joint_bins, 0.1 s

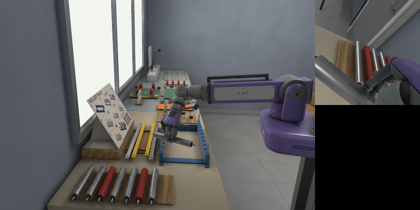R joints -3 84 5 37 -74 -79, 552 134 149, 1 0 -100, 27 96 1, 24, tips 15 28 122, 23 67 123, 6 67 123, -8 28 65, -17 31 57. Torso joints 700. Base. Camera 326 1148 633, 27 -92 -29, -96 -29 1

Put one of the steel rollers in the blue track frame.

137 128 130 127 109 101 25 128 128 128 128 128 128 128 128 128 128 128 128 128 128 128 128 128 128 128
